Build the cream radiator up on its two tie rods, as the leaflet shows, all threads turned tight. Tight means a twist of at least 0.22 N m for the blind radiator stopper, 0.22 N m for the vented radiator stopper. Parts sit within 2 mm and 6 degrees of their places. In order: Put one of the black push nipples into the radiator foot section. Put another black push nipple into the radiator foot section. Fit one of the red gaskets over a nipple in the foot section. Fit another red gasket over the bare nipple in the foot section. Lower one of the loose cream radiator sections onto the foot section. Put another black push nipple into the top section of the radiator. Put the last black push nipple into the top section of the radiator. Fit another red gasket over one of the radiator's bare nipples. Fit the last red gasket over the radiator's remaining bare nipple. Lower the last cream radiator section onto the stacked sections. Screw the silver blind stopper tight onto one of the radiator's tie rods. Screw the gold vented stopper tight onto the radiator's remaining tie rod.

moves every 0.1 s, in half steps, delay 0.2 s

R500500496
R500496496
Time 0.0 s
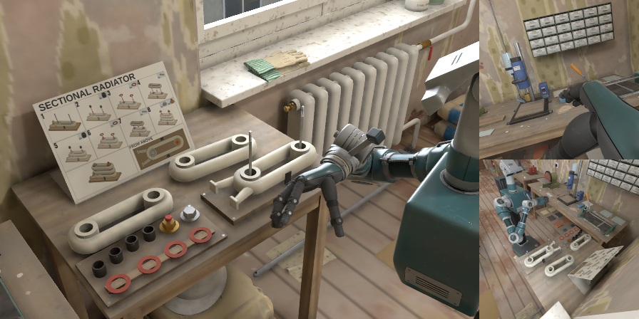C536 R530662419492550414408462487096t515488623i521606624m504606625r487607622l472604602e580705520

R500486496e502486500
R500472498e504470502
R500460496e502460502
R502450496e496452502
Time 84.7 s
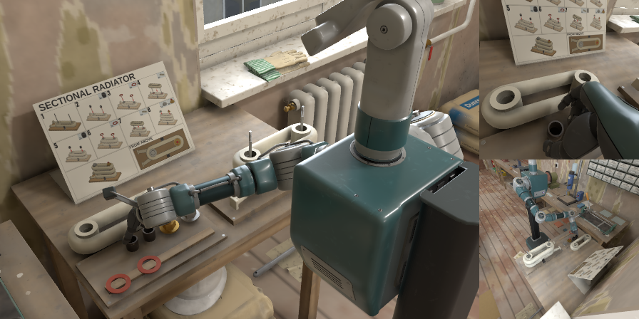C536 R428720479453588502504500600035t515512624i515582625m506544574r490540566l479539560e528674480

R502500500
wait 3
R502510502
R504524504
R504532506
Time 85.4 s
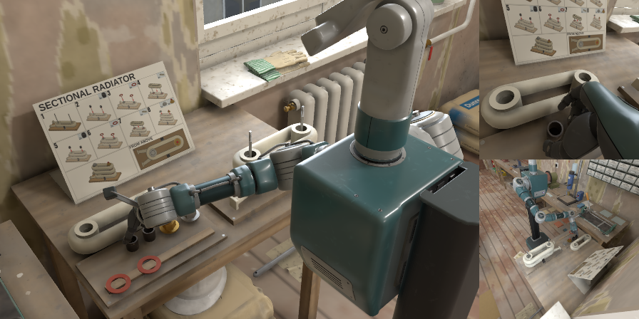C536 R428721479453588502504500600035t515512624i515582625m506544574r490540566l479539560e529674480

R502532504
R502532502e498502496
R502526498e496496500
R500514500
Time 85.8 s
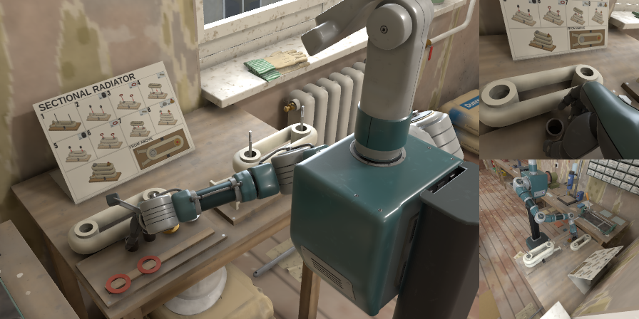C536 R429727481453588502504500600035t515512624i515582625m506544574r490540566l479539560e529676479

R500504498
hold
hold
Rt500503500i500497500
Rt500505500i500495500
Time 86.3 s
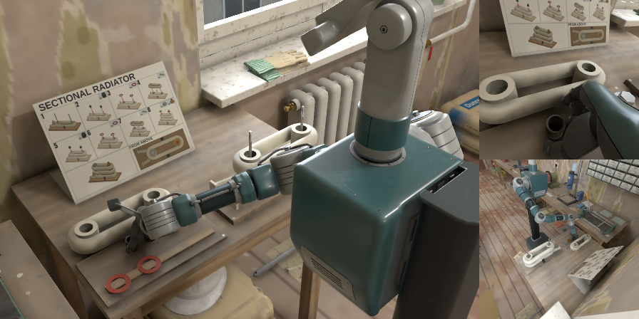C536 R429730481453588502504500600035t515512624i515582625m506544574r490540566l479539560e529676479

Ri500495500
Rt500504500i500495500
Rt500504500i500496500
Rt500504500i500496500
Rt500504500i500496500
Rt500504500i500496500
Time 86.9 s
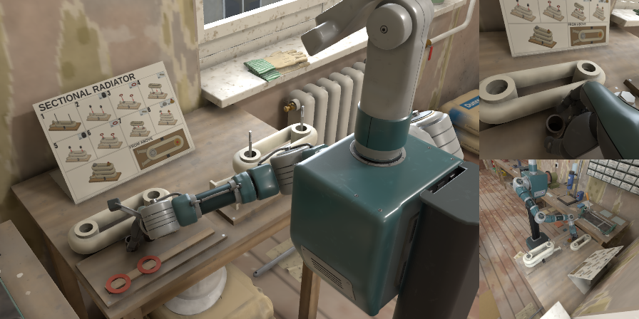C536 R429730481453588502504500600026t515518624i515575625m506544574r490540566l479539560e529676479

Rt500504500i500496500
Rt500504500i500496500
Rt500504500i500496500
Rt500501500i499500500
Rt500506499i500495499m500500499r500500499l500501499
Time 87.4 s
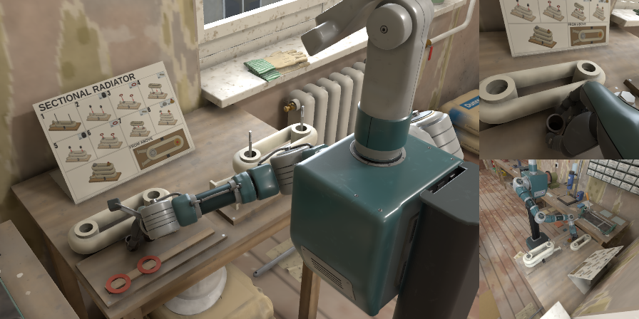C536 R429730481453588502504500600018t515523625i516570625m506544574r490540566l479539560e529676479

Rt500511497i501489497m500500497r500500497l501500497
R500498498t501514496i502486496l501500497
R502486498m500500497r500500497l501501497
R504468500t501514497i502486497m500500497r500500497l501500497
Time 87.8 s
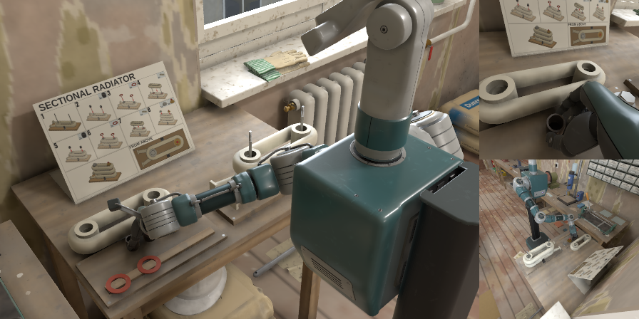C536 R429730481453588502504500600016t515525624i515568625m506544572r490540564l479539558e529676479

R513448509m500500497r500500497l501500498
R527434518500498500500m500500497r500500497l500500498e523478542
R548432532m500500497r500500497l500500498e542474557
R565438543500496500500e562478563
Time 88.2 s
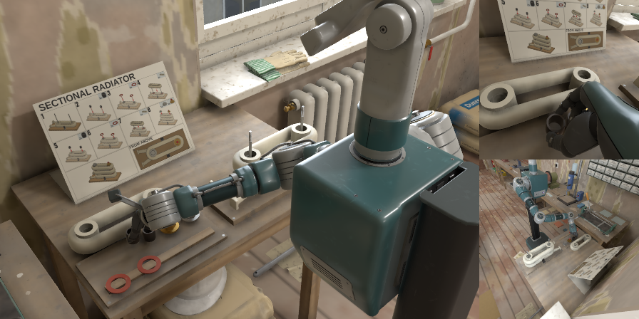C536 R431723482453588502504500600016t515525624i516568625m506544568r490540561l479539555e530674481

R573442549500494500500m500500497r500501498l500501498e574480561
R574444552e576478558
R575446550502496500500e578474552
R575448550502496500500m500501498r499501499l500501499e581472546
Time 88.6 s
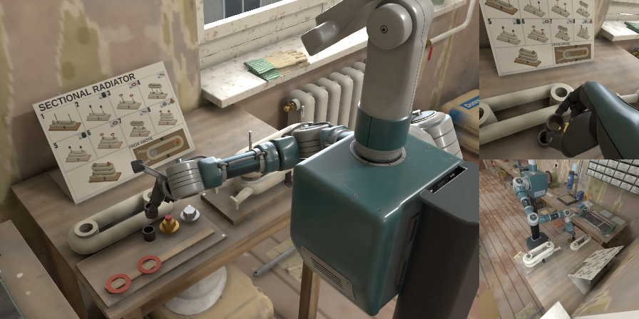C536 R444710492453588500501500600016t515525624i516568625m506544565r490540558l479540552e542670494

R575448550500494500500e581468542
R573448549e583468538
R573446549500496500500r500501499l500501499e584468530
R575448550500494498500e586464524
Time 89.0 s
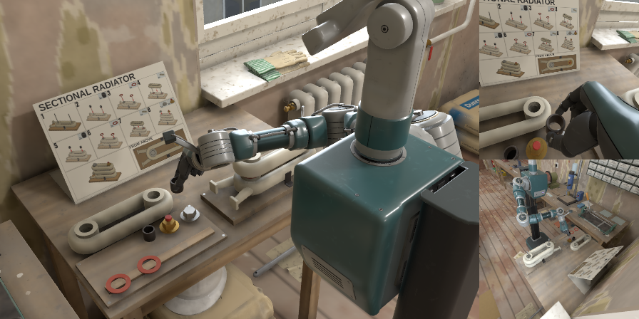C536 R460699503453588499498500600016t515525624i516568625m506545563r490541557l478541551e559664504

R574446552e589460520
R575446550500496500500e589460514
R575448550500494500500e590460508
R575450550e590458502
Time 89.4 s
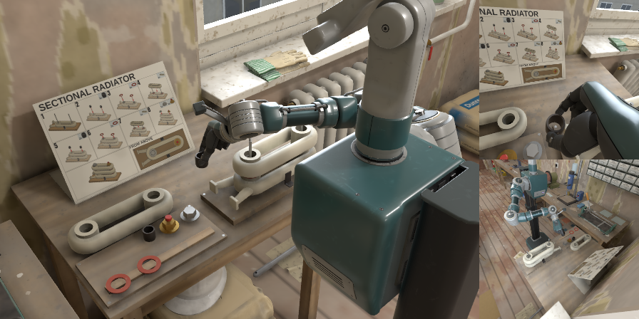C536 R476688514453588498495500600016t515525624i516568625m506545563r490542556l478542551e577656510

R576454552502496500500
R576462552500494500500
R575474550
R565482545500496500500
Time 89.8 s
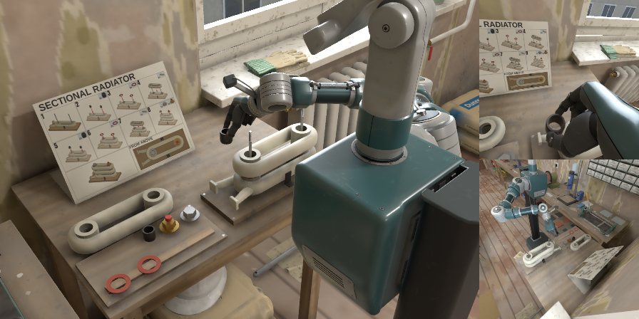C536 R492678526453588496491500600016t515525624i516568625m506545563r490542556l478542551e596648511

R550492532
R533496520
R515498509
hold
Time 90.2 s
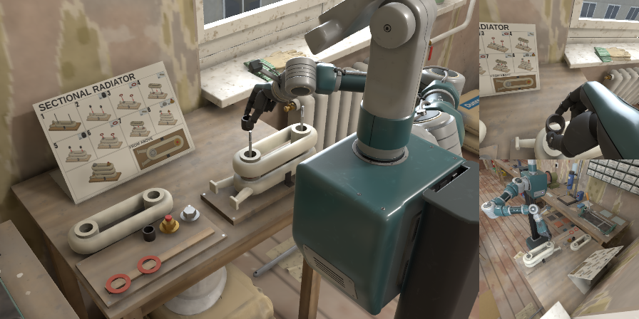C536 R504675535453588494488500599016t515525624i516568625m506545563r490542556l478542551e612642507

R500498498
hold
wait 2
R500512496
R498530498
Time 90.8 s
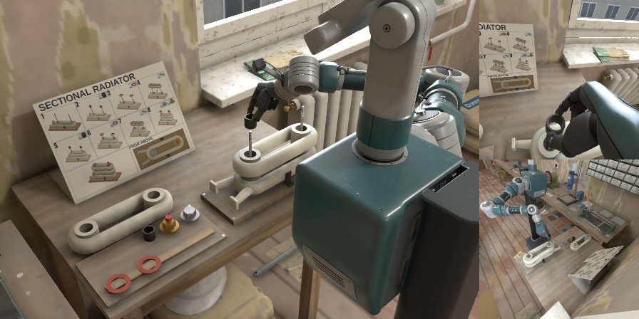C536 R505675536453588494488500599016t515525624i516568625m506545563r490542556l478542551e614642507

R498550498
R498562498e502514496
R498566496e502514496
R498560498
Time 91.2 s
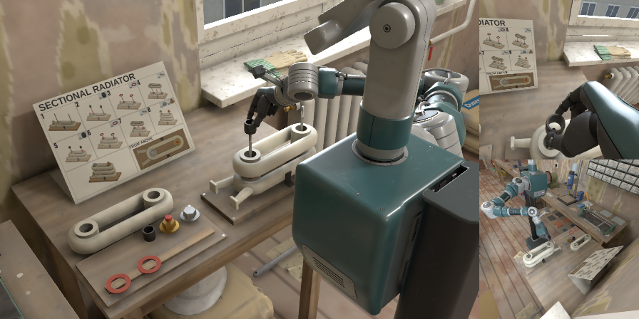C536 R505681536453588495489500599016t515525624i516568625m506545563r490542556l478542551e614644506

R500548496
R500536496
R500518496
hold
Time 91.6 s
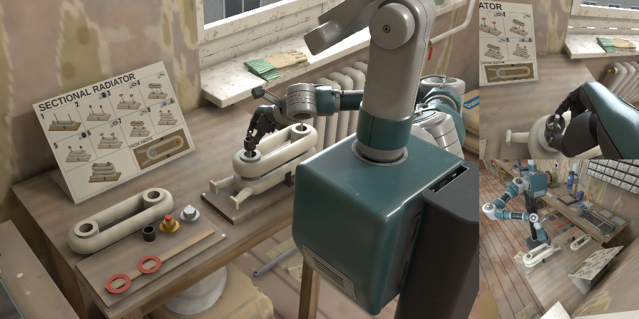C536 R505694536453588494489500599016t515525624i516568625m506545563r490542556l478542551e614647505

R500498498
hold
hold
R500498496
R500500496
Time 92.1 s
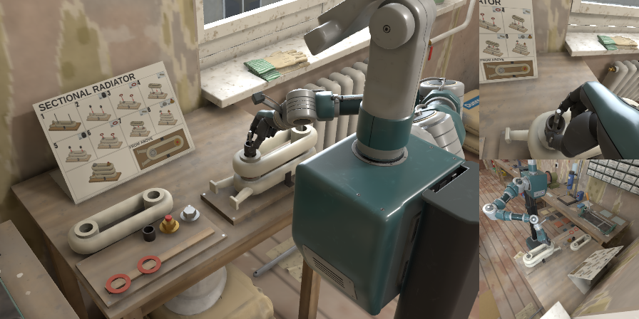C536 R505696536453588495489500599016t515525624i516568625m506545563r490542556l478542551e614648505

R500506496
R500510496
R500512496
R500510498
R500512498
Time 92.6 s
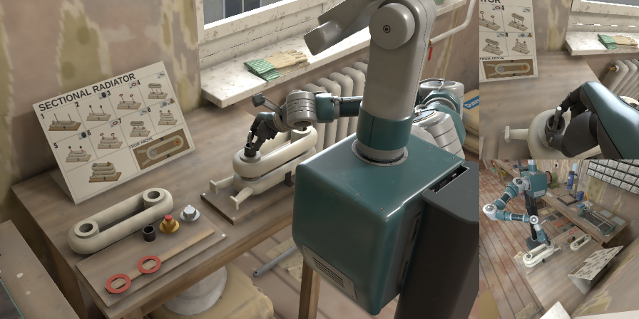C536 R505698536453588495489500599016t515525624i516568625m506545563r490542556l478542551e614649505

R500512496
hold
hold
Rt502514497r500501500
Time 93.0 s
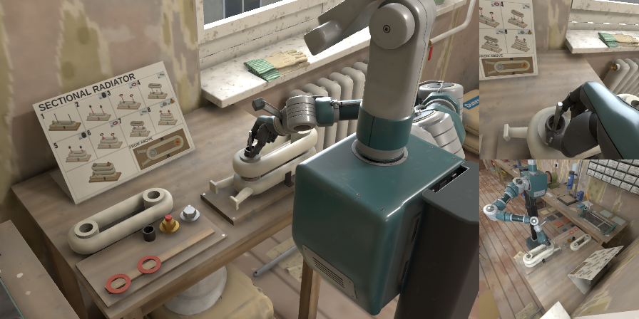C536 R505701535453588494489500599016t515525624i516568625m506545563r490542556l478542551e614650505

hold
hold
hold
Rt501507498i501493498
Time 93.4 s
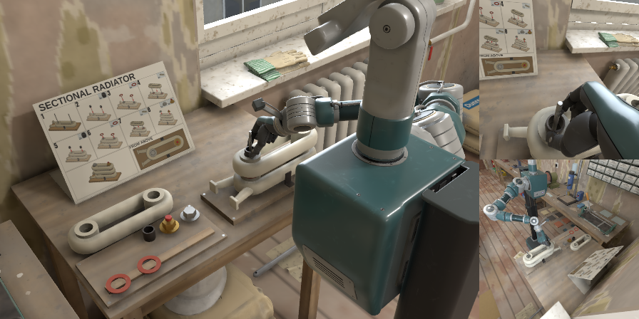C536 R505701535453588495489500599016t516525624i516568625m506545563r490543556l478542551e614650505

Rt499500500i500499500
R498496498t500499500i500501500
R498492498t500499500i500502500
R500482498t500498500i500502500
R500468496t500497500i500503500
R500442496t500492500i500508500m500499505r500498503l500498504
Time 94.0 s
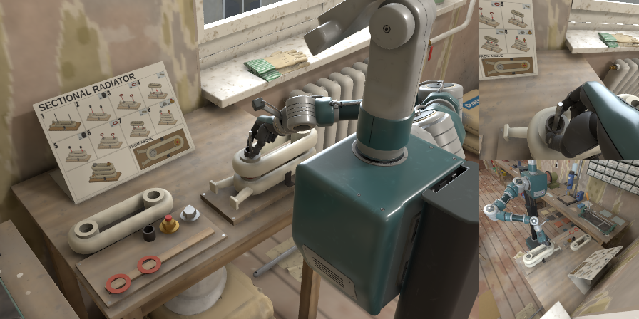C536 R505700536453588495489500599019t516523624i515570626m506545563r490543556l478542551e613650505

R496424494t500490500i500510500m500499506r500498507l500499503
R477434482500502496500m500500506r500500505l501498506e475480516
R454462467500508494500m500500506r500500503l500500503
R433506453499512492500m500500505r500500502l500500503
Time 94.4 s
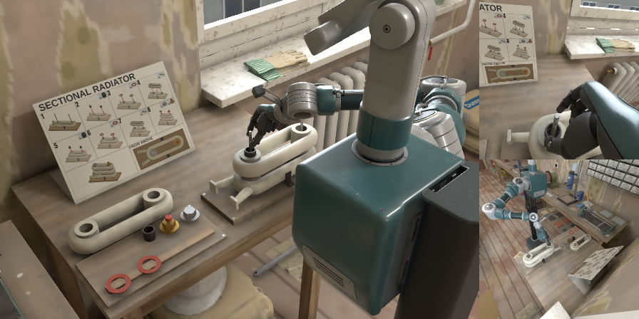C536 R505689535453588495489500599029t515516624i515577626m506544567r490541559l478541553e614646505

R424540446499514490500m500499504l500500502
R418552442499514490500m500500502r500500502
R416548440499514490500r500500502
R416546440499514490500l501500501e380536495
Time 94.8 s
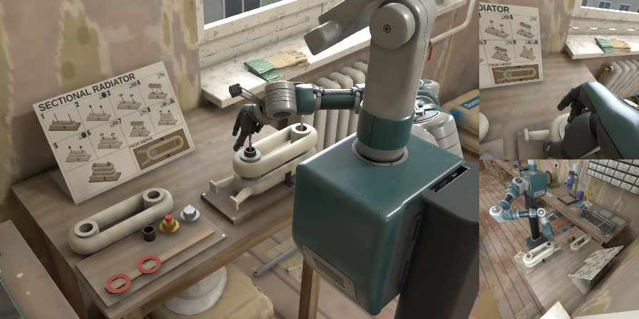C536 R493689527458591497496501600035t515512624i515581626m506544573r490541563l478540557e597651510

R416544440501514490500e379530487
R416544440501514490500r500499501l500499501e379528477
R414544438499514490500l500499501
R414544440499514490500
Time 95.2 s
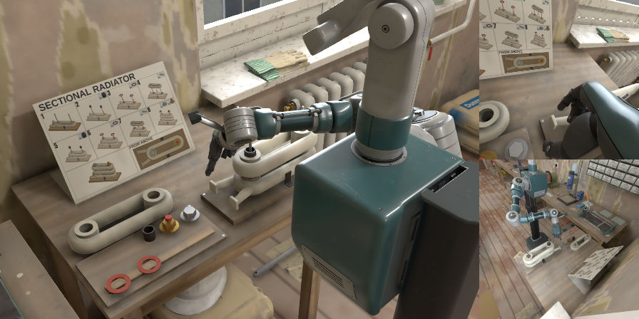C536 R476699515465594501506501600035t515512624i515581626m506544574r490541565l479540559e572659509

R414544440499514490500
R416544440499514490500e388514440
R418546440499512490500e391508432
R424540444501512490500e401504427
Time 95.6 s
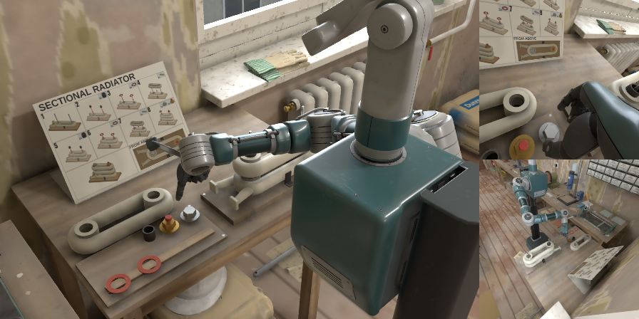C536 R458709503472596503517501599035t515512624i515581626m506544574r490540566l479539560e547665499

R432536449501510492500e409494429
R449526460500508494500e430480447
R466518475500506496500e450476464
R483508489e473484482
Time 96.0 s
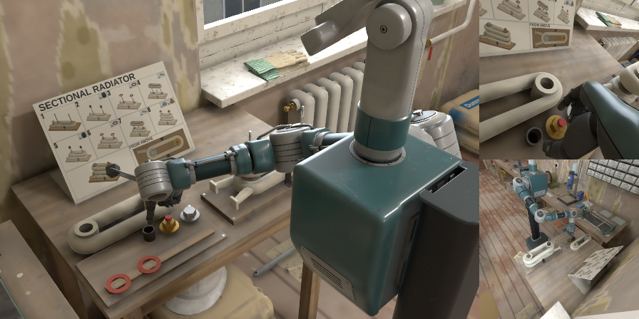C536 R442718491480598505525500597035t515512624i515581626m506544574r490540566l479539560e526666484

hold
hold
hold
R504510502
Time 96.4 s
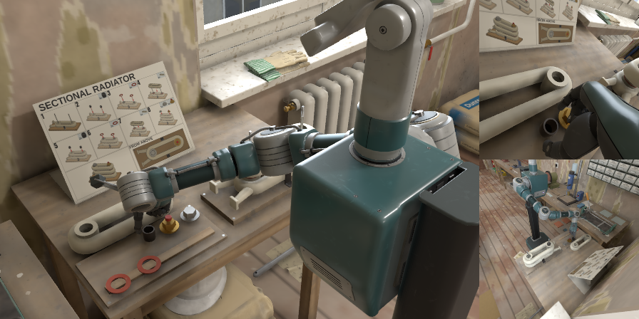C536 R437720488482598506528499596035t515512624i515581626m506544574r490540566l479539560e519662479

R506524506
R506532506
R506534504
R504532500
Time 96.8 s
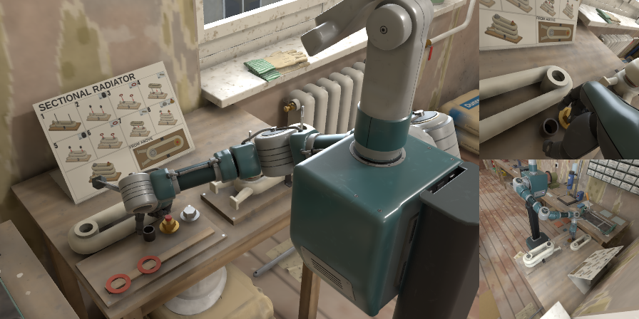C536 R438723489482598506528500596035t515512624i515581626m506544574r490540566l479539560e520664479

R502526500
R502514500
R502506498
hold
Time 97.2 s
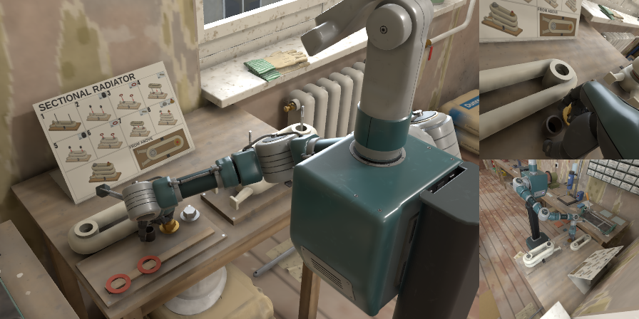C536 R438729490482598506528500596035t515512624i515581626m506544574r490540566l479539560e520666478

hold
R500498498t500503500i500497500
Rt500505500i500495500
hold
Rt500504500i500495500
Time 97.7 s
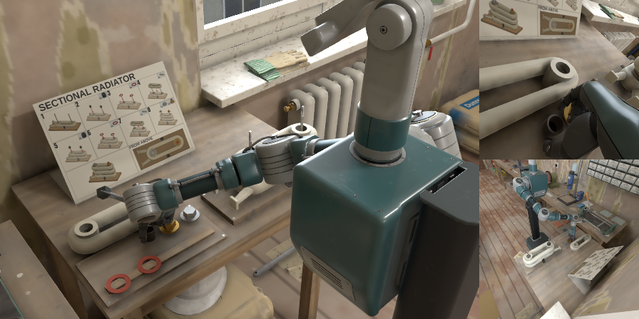C536 R438730490482598506528499596034t515512624i515581626m506544574r490540566l479539560e520667478

Rt500504500i500495500
Rt500504500i500495500
Rt499504500i499495500
Rt499504500i499495500
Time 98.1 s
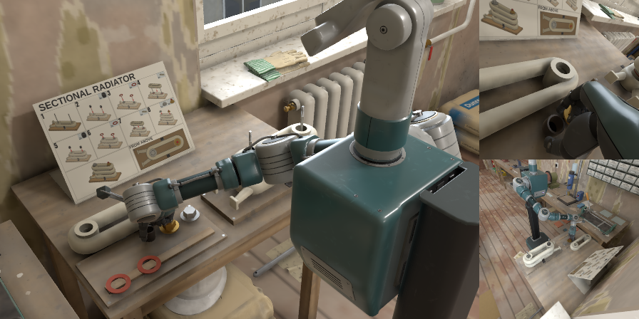C536 R438730490482598506528500596026t516518624i515574626m506544574r490540566l479539560e520667478

Rt500504500i500494500
Rt500505500i500494500
Rt500501500i500498500
Rt501506499i501493498r500500499l500500499
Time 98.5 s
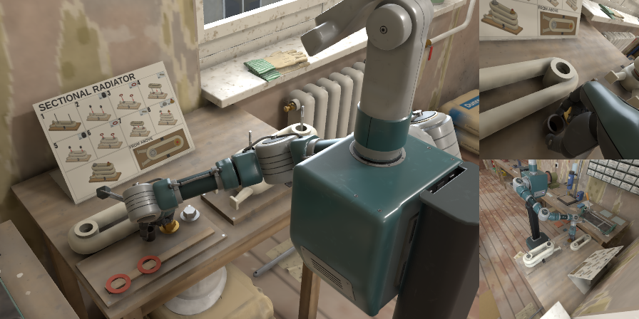C536 R438730490482598506528500596019t515522625i515568626m506544574r490540566l479539560e520667478

Rt501512497i502488496m500500497r500500497l501500497
Rt501515496i502485495
R502496498m500500497r500500497l501501497
R502484498t501516496i502486496m500500497r500500497l501501497
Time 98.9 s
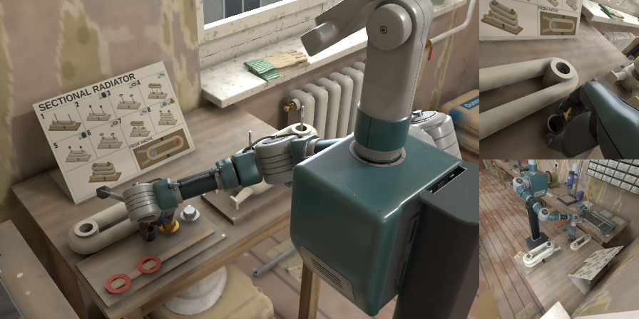C536 R438730490482598506528500596017t515523625i515566625m506544573r490540565l479539558e520667478

R504466500m500500497
R513446509m500500497r500500497l500500498e512476531
R527430518e527468548
R546426531500498500500t501515497m500500497r500501497l500500498
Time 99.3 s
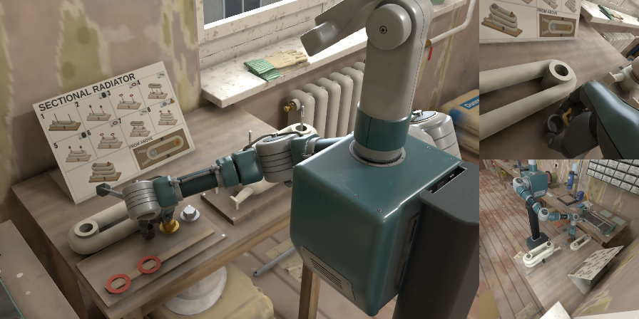C536 R439727490482598506528500596016t515523624i515566625m506544569r490540561l479540555e521666479

R563430543500496500500
R573434549500494500500
R572434551500494500500m500501497r499501499l500501499
R571438549e574468557
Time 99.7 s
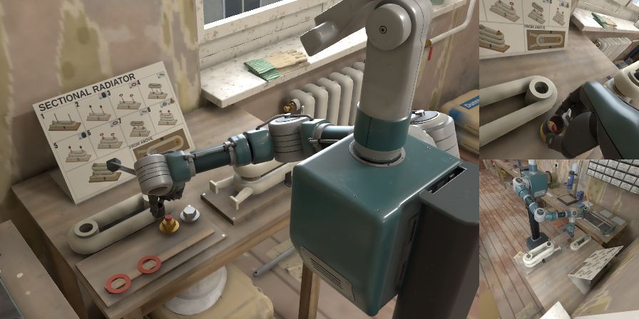C536 R447713496482598506527499596016t515523624i515566625m507544566r491541558l479540553e530660491

R571438549500496500500
R571438549500494500500r500501499l500501499
R573436549500494498500
R573438549500496498500e578464534
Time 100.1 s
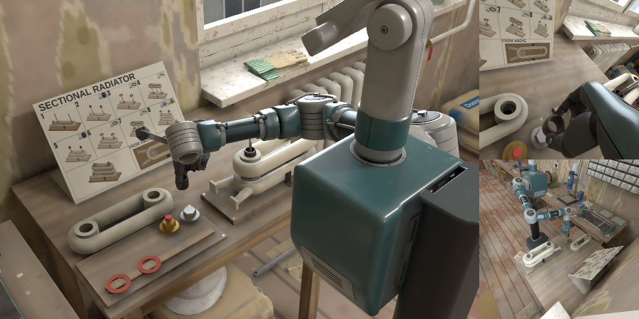C536 R463699507481598505523500597017t515523624i515566625m507545563r490541557l479541552e546654504

R572440551500496500500e582460530
R574444552500496500500
R576450552500496498500
R578456554500494500500
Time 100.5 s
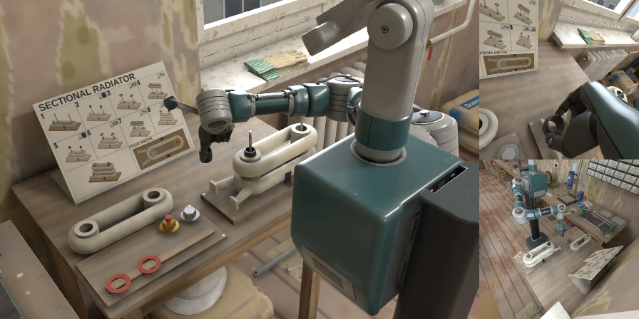C536 R478686519481598504519500598017t515523624i515566625m507545563r490542556l478542551e563647512

R582464558500494500500
R586474560500496500500e598474499
R586482558500496500500
R586488558500494500500
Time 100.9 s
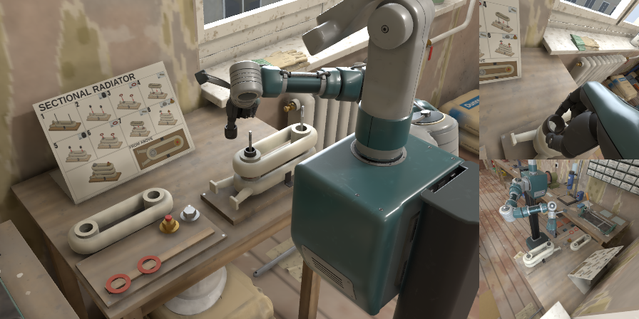C536 R495677531481598503515500599017t515523624i515566625m507545563r490542556l478542551e582642514

R586494558
R588498560502496498500
R588498560502496498500
R588498560500494500500
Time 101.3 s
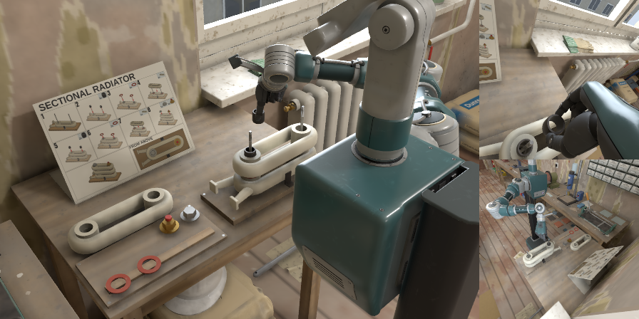C536 R513675545481598502512500599017t515523624i515566625m507545563r490542556l478542551e602638512

R586496560e568482469
R578498554502496500500e556480472
R569498547502496500500
R552498536
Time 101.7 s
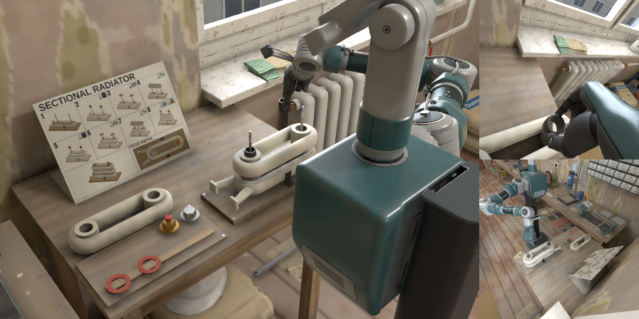C536 R531675558481598501508500600017t515523624i515566625m507545563r490542556l478542551e618635506

R536498523500498500500
R517498509
hold
hold
